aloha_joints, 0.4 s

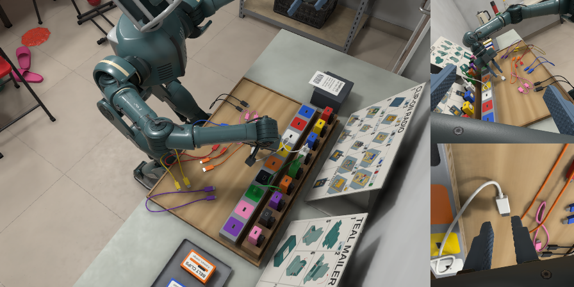R joints 103 25 -96 60 -57 94 109, 547 -126 60, -21 32 -92, -95 -31 11, 24. L joints 110 58 -86 61 -11 96 -105, 477 287 305, -7 -98 -19, -77 18 -61, 110. Torso joints 204. Base. Camera 774 -768 1081, -29 47 -84, 85 53 0
[1.926, 1.019, -1.496, 1.060, -0.187, 1.679, -1.834, 1.00, 1.795, 0.442, -1.679, 1.042, -0.999, 1.649, 1.905, 0.22, 0.204, 0.000, 0.000, 0.000]

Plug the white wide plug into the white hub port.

[1.926, 1.018, -1.496, 1.059, -0.187, 1.680, -1.834, 1.00, 1.775, 0.498, -1.686, 1.138, -1.014, 1.589, 1.943, 0.22, 0.204, 0.000, 0.000, 0.000]
